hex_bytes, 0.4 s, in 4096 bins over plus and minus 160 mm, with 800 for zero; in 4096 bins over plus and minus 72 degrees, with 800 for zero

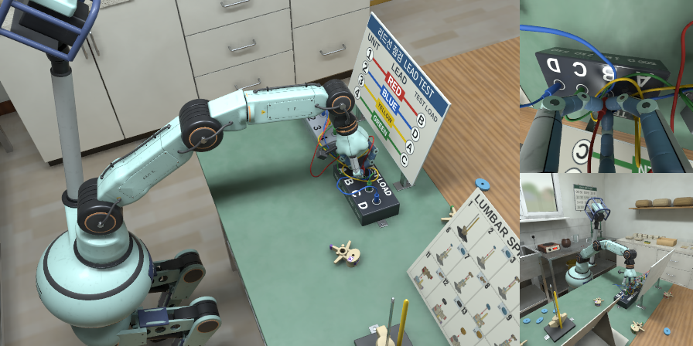R 156 1247 1094, 25 96 -15, 13 12 98, 7, tips 0 -14 133, 6 4 139, -11 8 133. Base. Camera 1322, -7 74 66, 100 10 0

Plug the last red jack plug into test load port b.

813807856800800800FFF800800800800800800800800800800800800
